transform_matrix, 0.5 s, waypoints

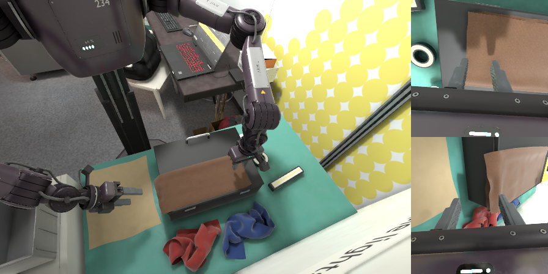R 460 -124 162, 15 69 -71, 14 69 71, 61. L 560 265 166, -1 0 -100, -23 -97 1, 36. Base. Camera 764 -74 848, -46 35 -82, 55 83 6
right matrix: -0.978 0.144 0.149 0.460 0.207 0.692 0.692 -0.124 -0.004 0.708 -0.707 0.162; gripper: 0.061
left matrix: 0.974 -0.226 -0.007 0.560 -0.226 -0.974 -0.004 0.265 -0.006 0.005 -1.000 0.166; gripper: 0.036
base: 0.000 0.000 0.000

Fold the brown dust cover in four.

right matrix: -0.978 0.143 0.149 0.460 0.207 0.692 0.692 -0.124 -0.004 0.708 -0.706 0.162
left matrix: 0.972 -0.235 0.001 0.563 -0.235 -0.972 -0.004 0.258 0.002 0.003 -1.000 0.138
